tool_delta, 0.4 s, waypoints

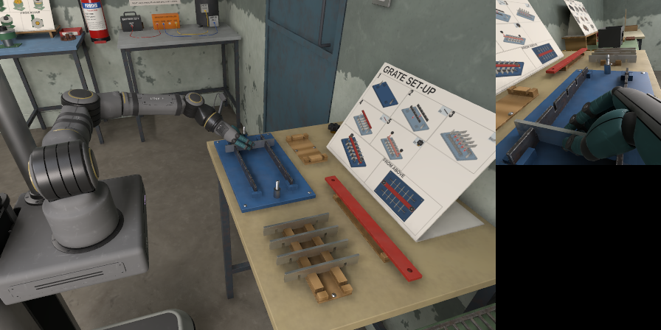R 2 517 868, 75 63 19, 27 -4 -96, 0, tips 13 34 105, 20 47 105, 6 46 105. Base. Camera 1408, 0 57 82, 100 1 0

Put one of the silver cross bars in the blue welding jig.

R499500500500500500502t500498500i500502500m500502500
